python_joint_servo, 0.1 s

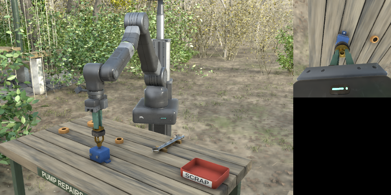R joints 10 51 63 0 67 -90, 652 -168 159, 0 0 -100, -99 16 0, 18. Torso joints 481. Base. Camera 1723 226 570, -95 -16 -25, -17 99 -1
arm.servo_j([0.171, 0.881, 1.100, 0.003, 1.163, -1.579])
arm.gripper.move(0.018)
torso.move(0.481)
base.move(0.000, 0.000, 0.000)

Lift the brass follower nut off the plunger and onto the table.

arm.servo_j([0.172, 0.877, 1.100, 0.006, 1.162, -2.004])
arm.gripper.move(0.000)
